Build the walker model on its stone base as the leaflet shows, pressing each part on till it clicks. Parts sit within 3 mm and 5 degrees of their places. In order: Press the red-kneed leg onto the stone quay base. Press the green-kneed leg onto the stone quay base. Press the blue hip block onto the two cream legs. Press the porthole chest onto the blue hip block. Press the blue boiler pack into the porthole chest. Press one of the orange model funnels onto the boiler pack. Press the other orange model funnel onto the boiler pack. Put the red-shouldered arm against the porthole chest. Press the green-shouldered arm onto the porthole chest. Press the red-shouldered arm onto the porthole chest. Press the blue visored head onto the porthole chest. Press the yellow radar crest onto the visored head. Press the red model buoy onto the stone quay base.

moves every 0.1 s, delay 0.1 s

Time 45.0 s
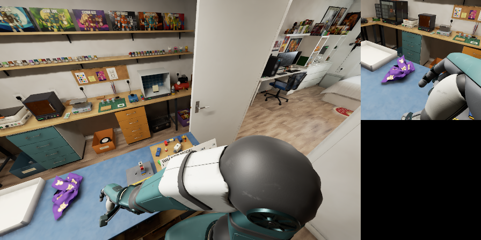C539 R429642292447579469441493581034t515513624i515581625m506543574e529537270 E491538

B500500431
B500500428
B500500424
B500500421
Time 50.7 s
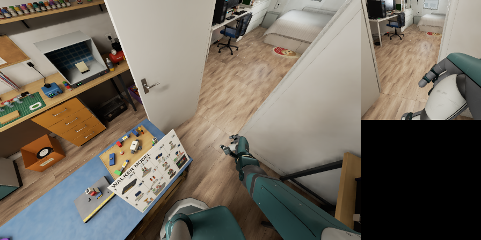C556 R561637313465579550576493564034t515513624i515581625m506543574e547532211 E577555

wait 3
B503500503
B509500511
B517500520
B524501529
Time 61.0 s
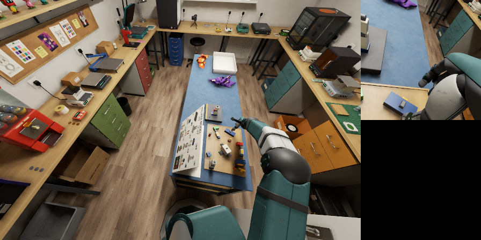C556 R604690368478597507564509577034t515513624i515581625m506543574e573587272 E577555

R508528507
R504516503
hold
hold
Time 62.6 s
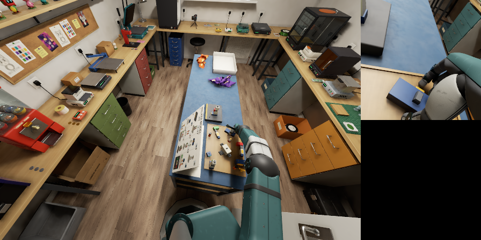C556 R606716372478597507563509577034t515513624i515581625m506543574e575612277 E577555

Rt500506500i500495500
hold
hold
Rt500504500i500496500
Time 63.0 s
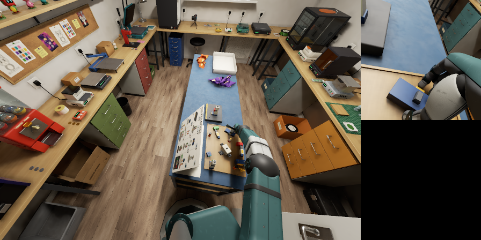C556 R606716372478597507563509577028t515517624i515577625m506543574e575612277 E577555

Ri500496500
Rt500503500
Rt500503500i500496500
Rt500503500
Rt500499500i500496500
Rt500501500i500499500
Rt500502500m500500498
Rt501504500i500499500m501500497
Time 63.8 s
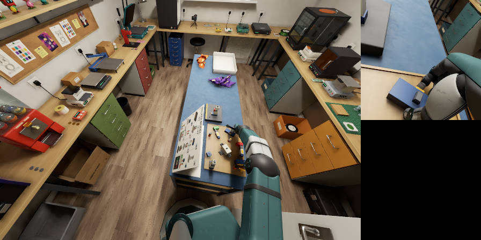C556 R606716372478597507563509577022t515520624i516572625m506543574e575612277 E577555

Ri500498500
Rm500500497
Rt500503500i500497500
hold
R500498500
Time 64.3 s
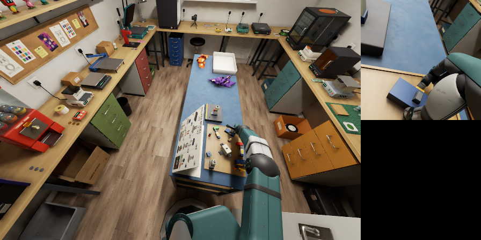C556 R606716372478597507563509577021t515521625i515572626m506543570e575612277 E577555

R498497500500499500500
R495498501
R491500501500498500500
R493502501
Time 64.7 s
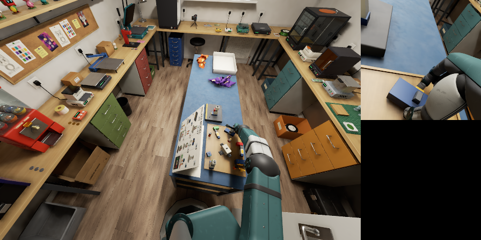C556 R605715372478597507563509577021t515522625i515572626m506543570e575611277 E577555

R496503501500499500500
R499502501498495497500
R498501501496489494500
R498500501494484492500
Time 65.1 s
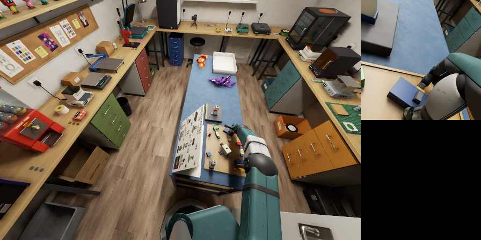C556 R604716373481598504558508581021t516522625i515572626m506543570e574612277 E577555

R498500501494481490500
R498500501495479488500
R497500501495477487500
R496500501496477487500
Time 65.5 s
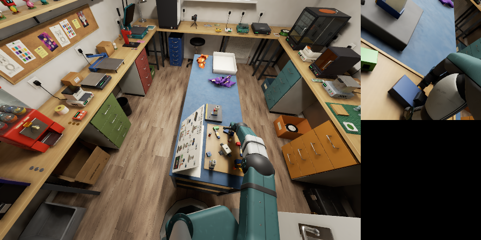C556 R603716373497600493535508593021t516522625i515572626m506543570e573614278 E577555

R496501500497477487500
R497500500498477486500
R497501499499477485500
R497501499500478485500
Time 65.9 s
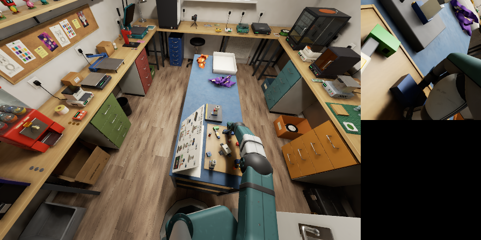C556 R603716373520598491504508600021t516522625i515572626m506543570e572614278 E577555

R496501498501479485500
R497501498503480484500t499503499
R497501498504481483500
R497501497504483484500
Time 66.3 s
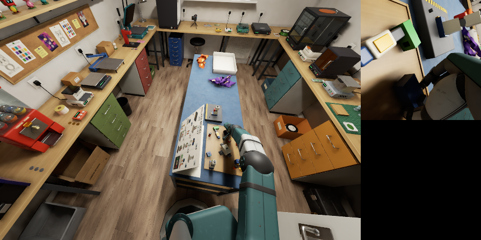C556 R603716373543590503476508597021t515522625i515572626m506543570e570610278 E577555

R498501497505485485500
R499502498505488487500
R499501498504491490500
R499501499502495494500
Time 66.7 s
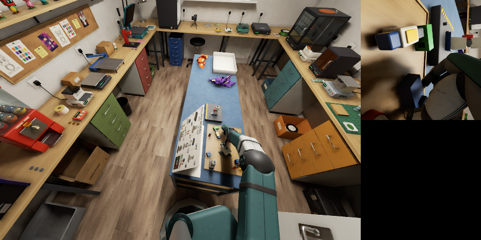C556 R602716372558579519458509591021t515522624i515572626m506543570e569607279 E577555

R500500499
hold
hold
hold
hold
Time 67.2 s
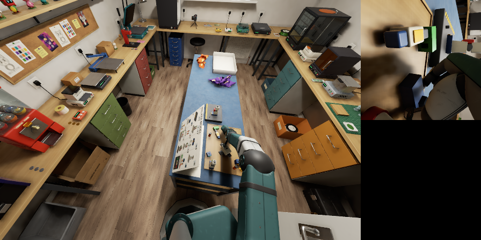C556 R602716372560577522456509589021t515522624i515572626m506543570e568607279 E577555

R500500500t500501500i500498500
Rt501500500i500499500
Rt500498500i500502500
Rt500496500i500505500
Rt499490500i500511500m500500501
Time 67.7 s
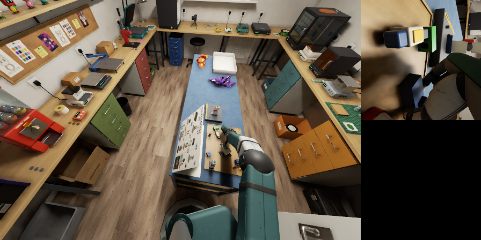C556 R602716372560577522456509589023t515520624i515573626m506543570e568607279 E577555

Rt500492500i500508500m500500503
Rm500500504
hold
hold
